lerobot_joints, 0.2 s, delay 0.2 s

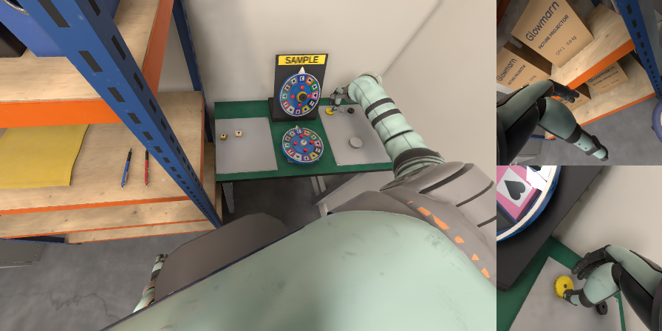R joints 10 54 7 76 56 -67 43, 455 -614 347, 0 1 -100, 83 -56 -1, 26, tips 12 20 104, 20 58 105, 5 59 105. L joints -29 16 -20 89 -19 -20 45, 177 243 81, -1 0 -100, -100 0 1, 81, tips 13 10 103, 18 -89 104, 3 -90 105. Torso joints 270. Base. Camera 101 -31 903, 39 -22 -89, -42 -91 4
{"right_j1.pos": 9.6, "right_j2.pos": 53.7, "right_j3.pos": 7.5, "right_j4.pos": 75.5, "right_j5.pos": 55.7, "right_j6.pos": -66.6, "right_j7.pos": 43.5, "right_grip.pos": 32, "right_thumb_x.pos": 12.3, "right_thumb_y.pos": 19.9, "right_thumb_z.pos": 104.3, "right_index_x.pos": 20.1, "right_index_y.pos": 58.2, "right_index_z.pos": 105.0, "right_middle_x.pos": 5.4, "right_middle_y.pos": 58.9, "right_middle_z.pos": 105.4, "left_j1.pos": -29.1, "left_j2.pos": 15.7, "left_j3.pos": -20.2, "left_j4.pos": 88.6, "left_j5.pos": -19.4, "left_j6.pos": -20.1, "left_j7.pos": 44.9, "left_grip.pos": 100, "left_thumb_x.pos": 12.7, "left_thumb_y.pos": 10.4, "left_thumb_z.pos": 103.3, "left_index_x.pos": 17.8, "left_index_y.pos": -89.0, "left_index_z.pos": 104.3, "left_middle_x.pos": 3.4, "left_middle_y.pos": -89.5, "left_middle_z.pos": 105.2, "t1.pos": 269.9, "forward.pos": 0.0, "left.pos": 0.0, "turn_left.pos": 0.0}

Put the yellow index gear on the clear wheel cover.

{"right_j1.pos": 9.7, "right_j2.pos": 53.3, "right_j3.pos": 7.2, "right_j4.pos": 75.6, "right_j5.pos": 54.6, "right_j6.pos": -66.4, "right_j7.pos": 44.1, "right_grip.pos": 42, "right_thumb_x.pos": 12.3, "right_thumb_y.pos": 13.9, "right_thumb_z.pos": 104.3, "right_index_x.pos": 20.1, "right_index_y.pos": 65.2, "right_index_z.pos": 105.0, "right_middle_x.pos": 5.4, "right_middle_y.pos": 64.9, "right_middle_z.pos": 105.4, "left_j1.pos": -29.0, "left_j2.pos": 15.7, "left_j3.pos": -20.2, "left_j4.pos": 88.5, "left_j5.pos": -19.4, "left_j6.pos": -20.1, "left_j7.pos": 44.9, "left_grip.pos": 100, "left_thumb_x.pos": 12.8, "left_thumb_y.pos": 10.3, "left_thumb_z.pos": 103.3, "left_index_x.pos": 17.8, "left_index_y.pos": -89.0, "left_index_z.pos": 104.3, "left_middle_x.pos": 3.4, "left_middle_y.pos": -89.5, "left_middle_z.pos": 105.3, "t1.pos": 270.0, "forward.pos": 0.0, "left.pos": 0.0, "turn_left.pos": 0.0}
